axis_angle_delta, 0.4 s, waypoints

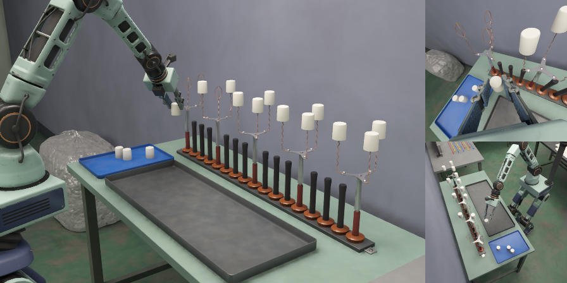R 690 129 251, 64 29 -71, 41 -91 0, 31. Base. Camera -505 -1156 696, 70 64 -32, 67 -74 -2

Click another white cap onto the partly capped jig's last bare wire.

position: 2.2 -10.1 10.7; rotation: -0.02 0.00 -1.00 16.4; gripper: 0.1
base: 0.0 0.0 0.0
